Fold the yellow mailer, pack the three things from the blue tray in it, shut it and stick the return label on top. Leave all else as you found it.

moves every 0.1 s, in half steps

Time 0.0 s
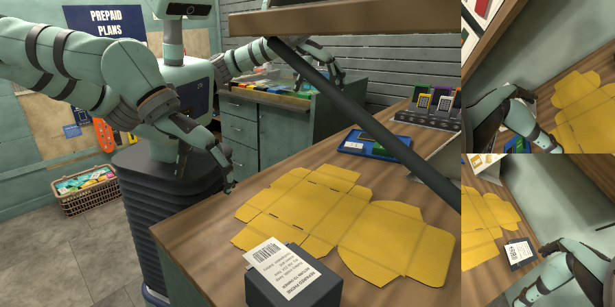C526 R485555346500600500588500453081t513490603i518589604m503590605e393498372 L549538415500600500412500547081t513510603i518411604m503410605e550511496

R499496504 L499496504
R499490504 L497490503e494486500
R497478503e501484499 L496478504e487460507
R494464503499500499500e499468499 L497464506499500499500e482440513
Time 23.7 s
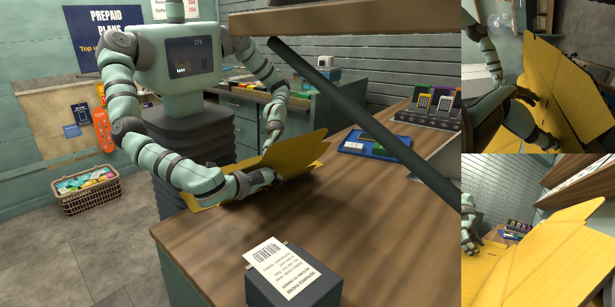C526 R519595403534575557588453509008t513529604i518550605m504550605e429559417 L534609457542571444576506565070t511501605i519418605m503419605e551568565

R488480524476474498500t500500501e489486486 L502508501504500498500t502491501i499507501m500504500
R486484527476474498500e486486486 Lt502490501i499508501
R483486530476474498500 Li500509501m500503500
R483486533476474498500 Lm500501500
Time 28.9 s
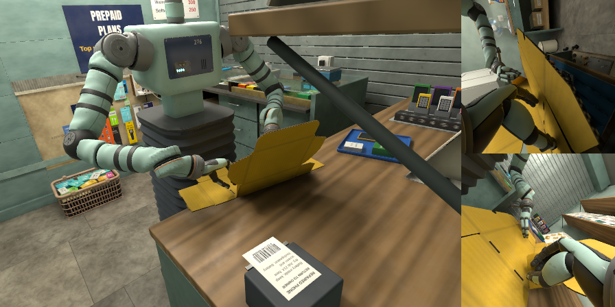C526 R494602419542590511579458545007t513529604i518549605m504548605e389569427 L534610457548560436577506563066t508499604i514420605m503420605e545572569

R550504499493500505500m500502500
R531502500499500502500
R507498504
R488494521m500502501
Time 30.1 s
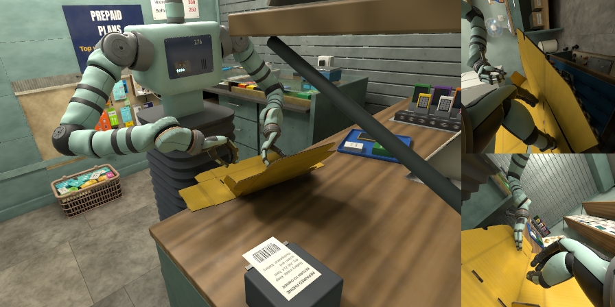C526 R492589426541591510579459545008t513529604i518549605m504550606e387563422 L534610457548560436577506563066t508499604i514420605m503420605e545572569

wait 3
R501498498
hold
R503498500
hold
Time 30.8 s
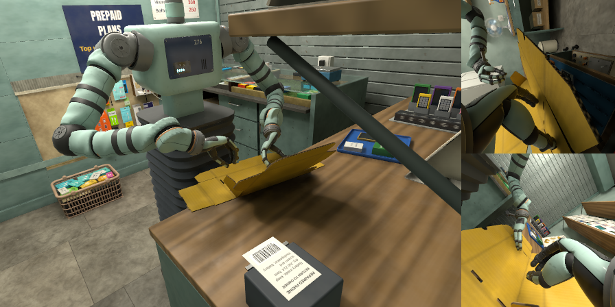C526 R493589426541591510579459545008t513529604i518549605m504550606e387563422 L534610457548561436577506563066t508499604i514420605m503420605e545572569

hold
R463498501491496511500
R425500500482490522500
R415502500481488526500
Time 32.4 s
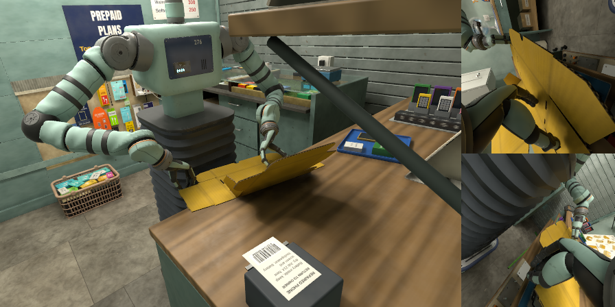C526 R456613432509599490577499564008t513529604i518549605m504550605e365554427 L533609457554561442577492564069t512502605i513420605m503420605e545573566

R511498470
R510498469 Li508501500
R510498469 Li509500501
R511496470
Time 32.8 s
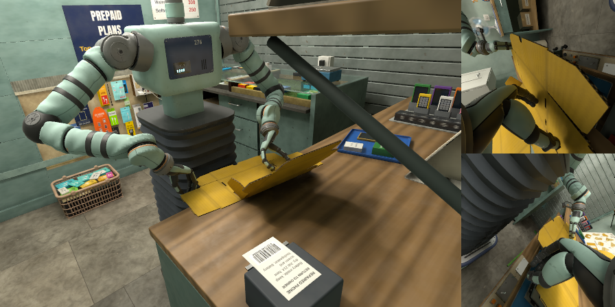C526 R458613425509599490577499564008t513529604i518549605m504550606e368554425 L534609457555560442576493564069t512502605i514420605m503420605e545573566

R512496473 Li510501501
R513498472 Li510501501
R513498475 Li511501501
R507496485 Li511501500
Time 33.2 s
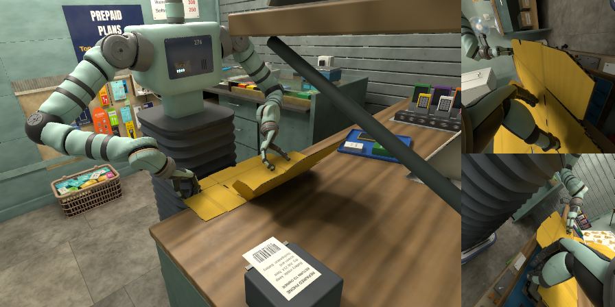C526 R461613420509599490577499564008t513529604i518549605m504550606e371554422 L534608457555560442576493564069t512502605i514420605m503420605e545573566

R499496502m499499499 Li512502500
R479494535492500494500 Li511501500
R461492564487500484500 Li511502501
R460490571482498478500 Li512502501
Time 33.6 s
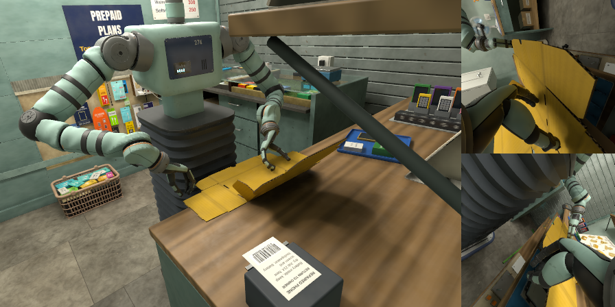C526 R455612428517597483577498564008t513529604i518549605m503549605e364553427 L534608456555560441576493564069t512502605i515420605m503420605e545573566

R472492565479496475500e439506574
R489500558479498475500 L501510506
R505510553477498474500 Li513502500
R525524549477496474500
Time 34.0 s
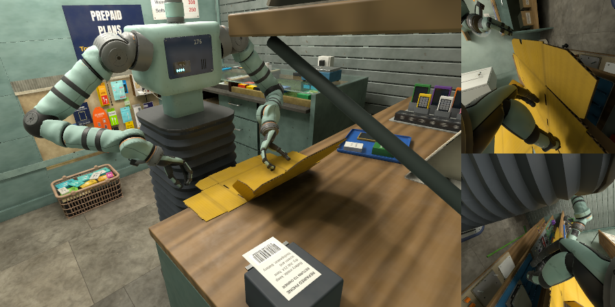C526 R455613440537587467574494567008t513529604i518549605m503549605e354557445 L534608456555560441576493565069t512502605i516420605m503420605e545573566

R542534547477496474500 Li513502500
R550538546477498474500
R557538547481498476500
R569528548485498483500e549560566 Li513503500
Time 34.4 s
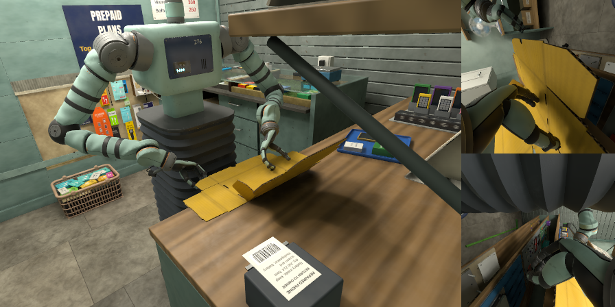C526 R465621448551574457572491569008t513529604i518549605m503549605e359569459 L534608456555560441576494565069t512502605i517420605m503420605e545573566

R574514545493500489500e556558564
R548504529498500496500
hold
hold
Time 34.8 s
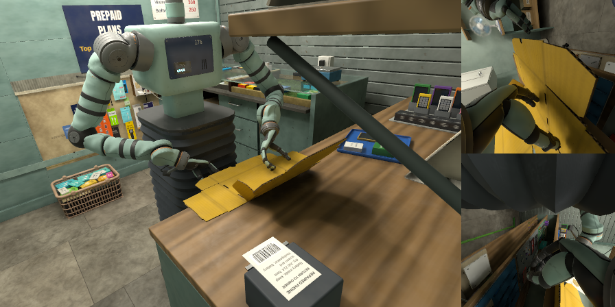C526 R476623455555570454571490569008t513529604i518549605m503549605e367577468 L534608456555560441576494565070t512502605i517419605m503420605e545573566

Li513504501
hold
hold
R504498498 L499502507t500502500i514501500m500497500
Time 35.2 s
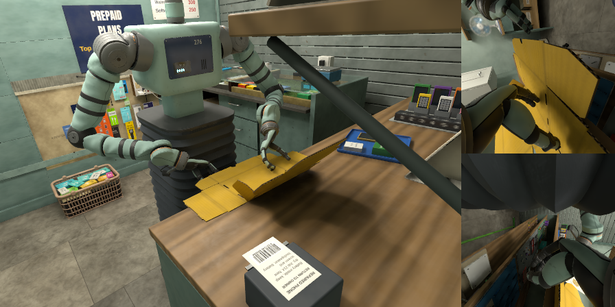C526 R476623454555570454571490569008t513529604i518549605m503549605e367577468 L534608456555560441576494565069t512502605i518420606m503420605e545573566

R508496494 L499490504508502499500t501500500i513503500m500499500
R508496491 L498482493515502507500
R508498491 L494480482523500516500t500499500m500501500
R506498492 L492484475525500523500i501500500
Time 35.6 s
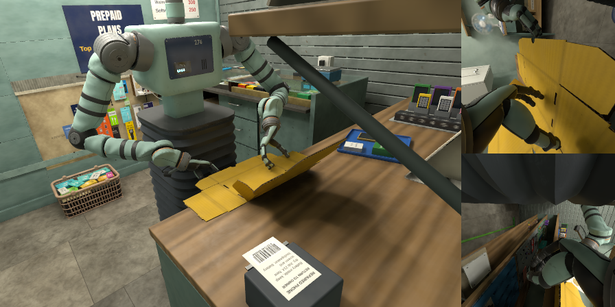C526 R477623453555570454571490570008t513529604i518549605m503549605e368577466 L533604454549571449577494564068t513502605i530423606m503419605e550570561

R505496491 L490492474525498526500i491498500
R505498491498502499500 L492498475525498526500i489497500
R506498492 L492498475524498527500i491498500e520482444
R505496494 L492498475526498529500i495499500e514482445
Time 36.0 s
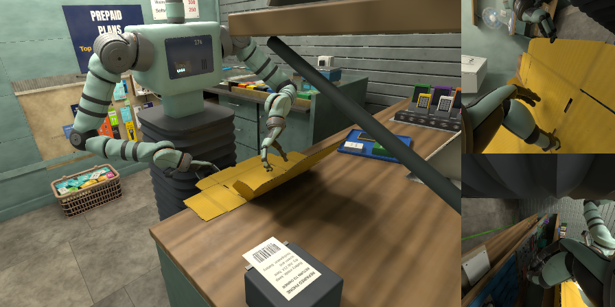C526 R479622450555570454572490569008t513529604i518549605m503549605e369578466 L531605449533588465576497564070t512502605i519420606m503419605e555566549

R505496494 L490498474526498529500e514480442
R506498492 L492500472524498527500
R506498492 L492506475523498526500
R506496492 L494520482518498520500
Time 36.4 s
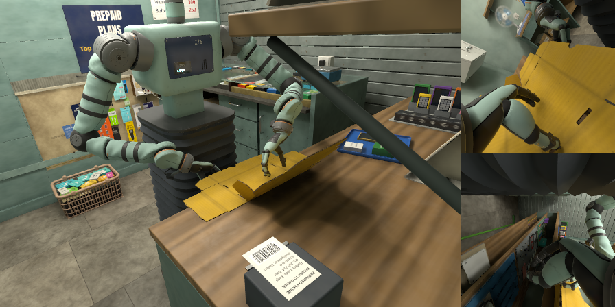C526 R481622448555570454572490569008t513529604i518549605m503549605e371578464 L528607444515597483576500565070t512502605i518420606m503419605e558562536

R505496494 L496532489510498513500
L497522497
L499518502503500500500
R501500498 Lt502499500i501499499
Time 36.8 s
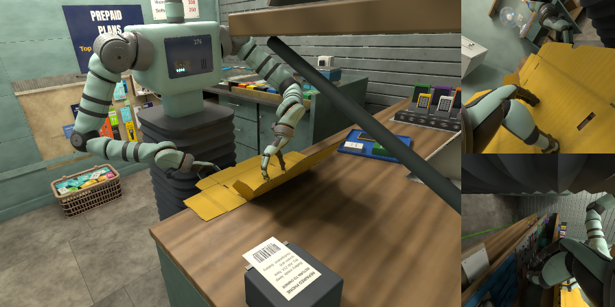C526 R481622448555570453572490569008t513529604i518549605m503549605e371579463 L527609443510598485575502566070t510503604i516421606m503419605e557562533

R501500496502502501500
Lt503498500i502498499
R501498498500500500500 Lt504497501i502498500
R502494501
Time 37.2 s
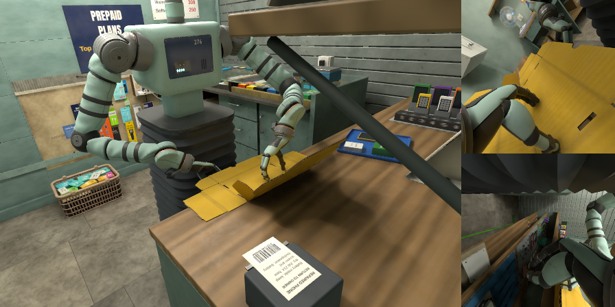C526 R481622448554570453572490568008t513529604i518549605m503549605e372579463 L527609443510598486575502566070t511503604i517421605m503419605e557562533

R501474508 Lt504496501i503497500
R501452514502498501500 Li503497500
R513444516503498503500m501501500e511508522 Lt504496501
R525444513505500504500m501501501 Lt505496501
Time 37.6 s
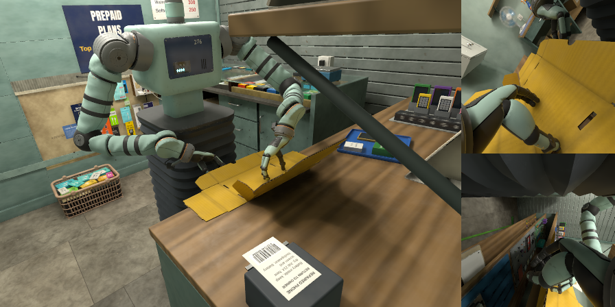C526 R482613451553571455572490569007t513529604i518549605m504548604e372579467 L528609443510598486575502566070t512503604i517421605m503419605e557562533

R538446510506502502500
R545450508506502502500 Lt505495501
R550456505508500506500m500503501 Li503497500
R555462499512500510500m499503501 Li503496500
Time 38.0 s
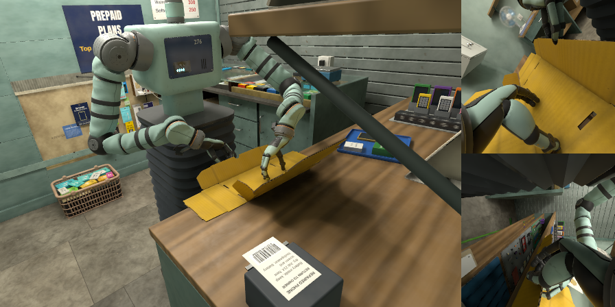C526 R491603453550576458572490568007t513529604i518549605m504548605e382584467 L528609443510598486575502566070t512503604i517421605m503419605e557562533

R560468492520500514500m499504501
R563474487525500517500e594514458 Lt505495501
R562484478526500519500m499505502e595504453 Lt506495501i503497500
R560496474528500520500
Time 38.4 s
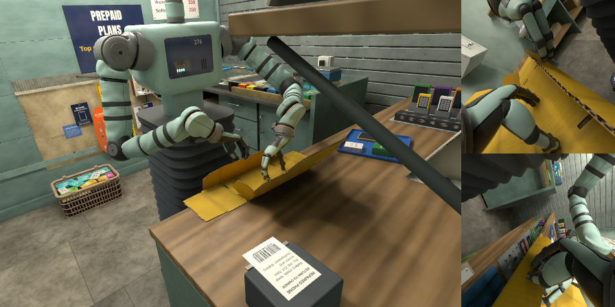C526 R504600451539588473574487566007t513529604i518549605m504548604e402587459 L528609443510598486575502566070t512502604i518420605m503419605e557562533

R555508470525502520500m499506503 Lt506495501i503497500
R547516471520500516500e559484450 Li503497500
R529512480514500509500m499506503e531488466
R508504491503502503500t499500500e505494484 Lt506495501
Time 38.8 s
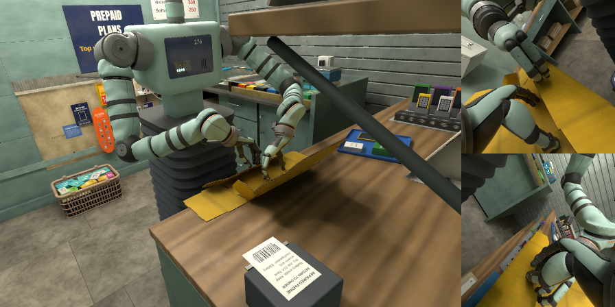C526 R511602448530594485575486565007t515529604i518549605m504547604e414584449 L528609443510598486575502566069t512502605i518420606m503419605e557562533

R484498495494500495500m499508504e472498490
R460490496488500490500t498500500
R446490497486500489500
R440492495485500487500m500500501
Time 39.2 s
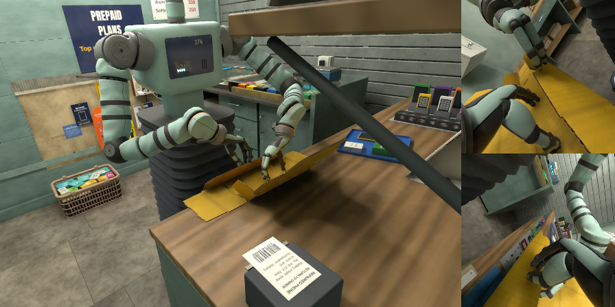C526 R502600447537590476574487566011t512529604i518549605m503556608e404584449 L528609443510598486575502566070t513502605i519419606m503419605e557562533

R439496492485500487500m500498499
R441500490483500489500m500496499
R442506486485500490500m501495498e425490529 Li501499499
R442508486486500489500m501495498e425486532 Lt502495501i499500500m500501500
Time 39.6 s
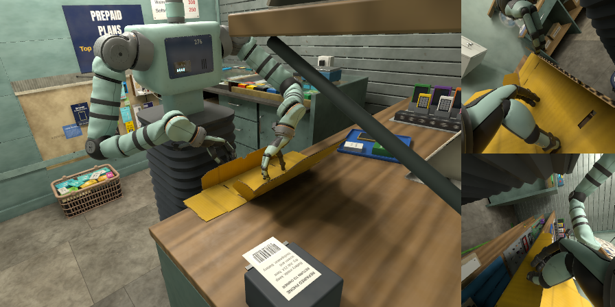C526 R490600445544583467573488567010t512529604i518549605m503553607e387583455 L528609443510598486575502566070t513502605i519419606m503419605e557562533

R442510486486500489500e425480529 Lt501492501i499504501m500503500
R448512488486500489500 Lt501489501i499505501m500504500
R469508493 Lt501490501
R491502495
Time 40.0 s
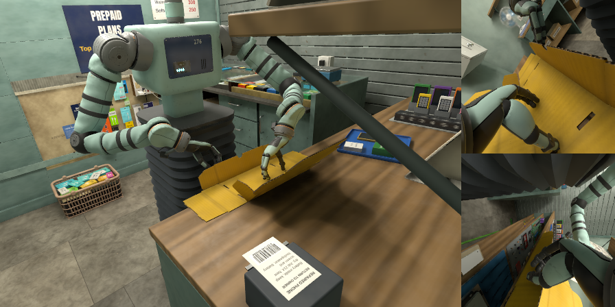C526 R480602443550576459572489568008t512529604i518549605m504550605e373579460 L527609443510598486575502566068t510502604i516420606m503423605e557562533

Lt502491501
Lt502493501i501503500m500499500
Lt502494501i501502500m500498500
Lt502495500i501501500
R497500495506498499500 Lt502496500m500498500
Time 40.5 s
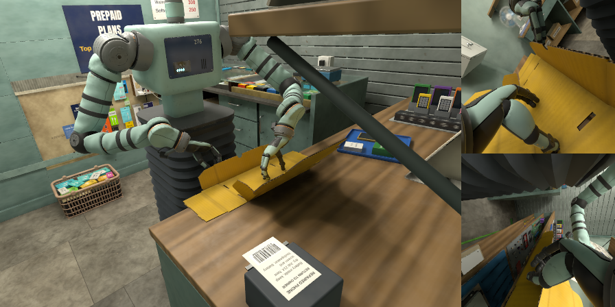C526 R480602443550576459572489568008t512529604i518549605m504550605e373578460 L527609443510598486575502566069t510503604i517420605m503422605e557562533

R488502490518494500500 Lt502497500i501500500
R481502485528490500500 Li501501500
R481504482530490498500
R481504479530490498500
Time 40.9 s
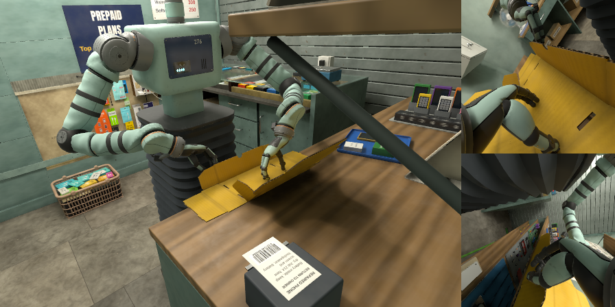C526 R476603441553582477568476569008t512529604i518549605m504550605e368572449 L527609443510598486575502566070t511503604i517420605m503421605e557562533

R481506479531490500500 Lt502497501
R482508478531492500500
R482510475530492498500
R480514474530490498500 Lt502497501
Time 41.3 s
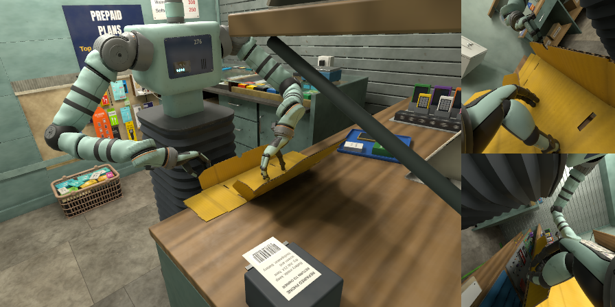C526 R471605437554584500563460566008t512529604i518549605m504550605e367567442 L527609443510598486575502566070t511503604i517420605m503421605e557562533

R482518472530490498500 Lm500499500
R492510465526492500500
R513494456518496507500
R531486456511500512500
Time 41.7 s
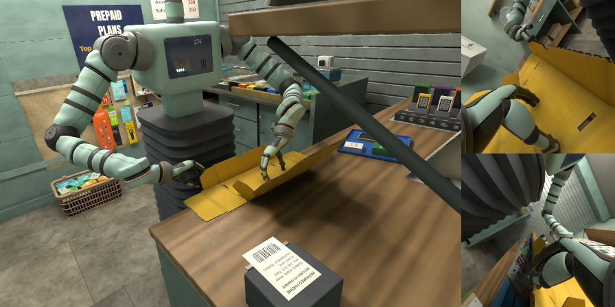C526 R469607431554583517559448562008t512529604i518549605m504550605e372567436 L527609443510598486575502566071t511504604i517420605m503420605e557562533

R543486463510502513500
R550486476510502516500
R556488492508502519500
R556490507505502519500m499501500
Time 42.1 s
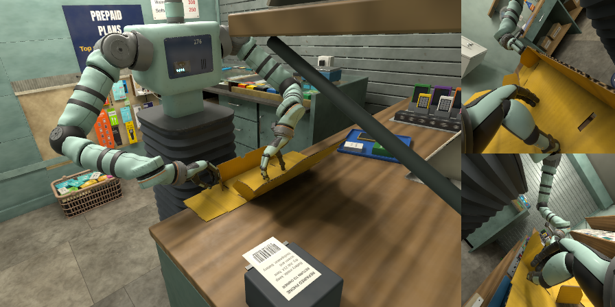C526 R480605424543587524566452557008t512529604i518549605m504549605e383565426 L527609443510598486575502566071t511504604i517421605m503420605e557562533

R551490523502502520500
R542492537500500516500 L503516503
R530498545501500508500
R518500538i500501501
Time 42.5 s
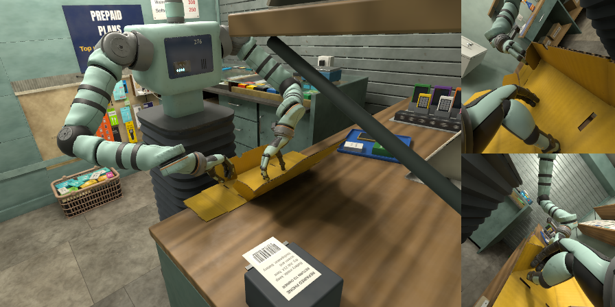C526 R489604432533591525572459556008t512529604i518548604m503550605e390564422 L527609443510598486575502566071t511504604i517420605m503420605e557562533

R508498519i500502501
R508492496
R517482475i500502501
R518468468
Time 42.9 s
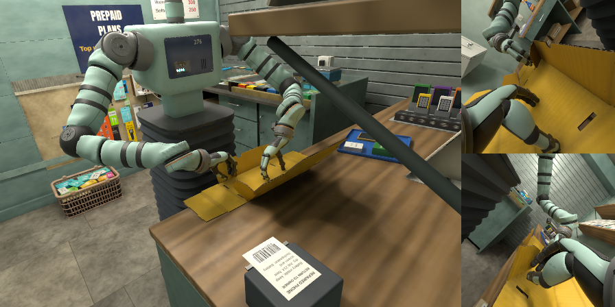C526 R491602431533591525572459556008t512529604i518549605m503550605e392564421 L527609443510598486575502566071t511503604i517420605m503420605e557562533

R509454476
R501446486
R499442489i500500499
R499456492i500499499
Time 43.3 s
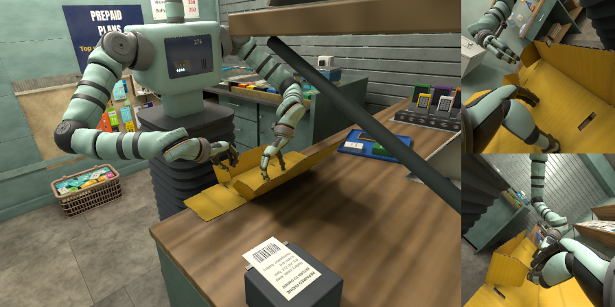C526 R492591427533591525572459556009t512529604i518550606m503550605e392558416 L527609443510598486575502566071t511503604i517420605m503420605e557562533

R501480496
hold
hold
hold
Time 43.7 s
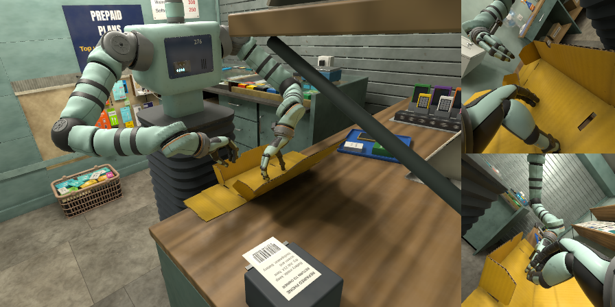C526 R492589427533591525572459556008t512529604i518550605m503550605e392557415 L527609443510598486575502566071t511503604i517420605m503420605e557562533

hold
hold
R479498494486506499500 L503502503t502498500
R456500487471512497500 L503490503t502499500i501499500m500499500
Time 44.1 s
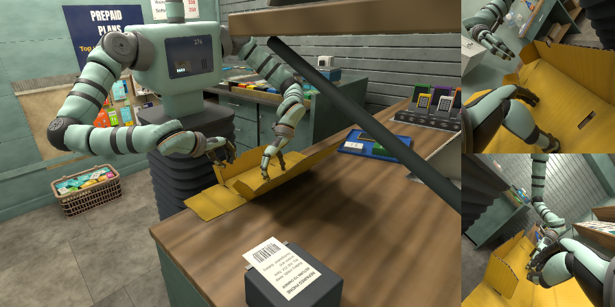C526 R489589425534593517574463557008t512529604i518550605m503550605e389556415 L528609443510599486575501566069t512502604i518420605m503420605e557562533

R449498487470514496500m501500500 L500488503t501501500i500498500m500498500
R446498490468514495500 Lt500502500m500497500
R446498490468514495500 Lt500502500m500498500
R449500489468514495500 L496490502t500498500i500502500m500501500
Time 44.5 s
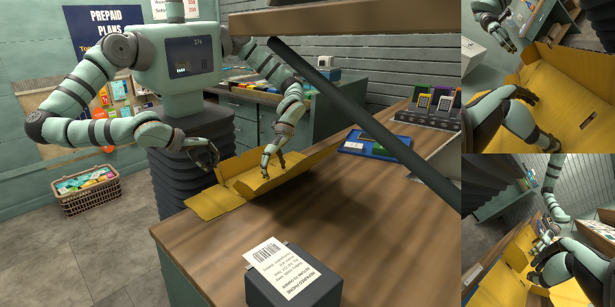C526 R479589422538592494578472556008t512529604i518550605m504550605e374552420 L528608443510598486575501566073t512504604i517418605m503418605e558561533

R452504489467514496500 L483456496503500503500t500498500m500502500
R452512492468514497500 L468422489506498505500
R454524499470516499500 L451422475506498505500
R455534507472520500500 L434442461506500505500
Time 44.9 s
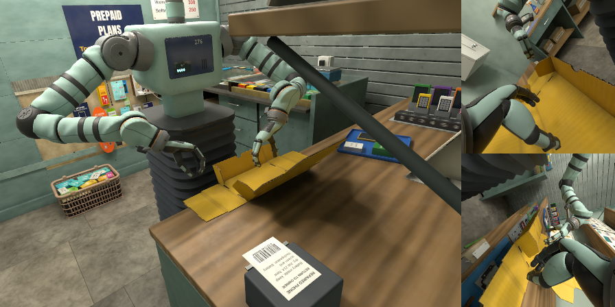C526 R467593419537586464585485551008t512529604i518549605m504550605e362551429 L519593438507599490575501567069t513502604i518420605m503419605e560556526

R457540511472522500500 L421468451505500504500
R457546511470522502500e473558609 L416488444503500503500e452504422
R459552513470520502500e481558621 L414498440502500504500
R463558514470520502500e491550625 L421510445502500504500
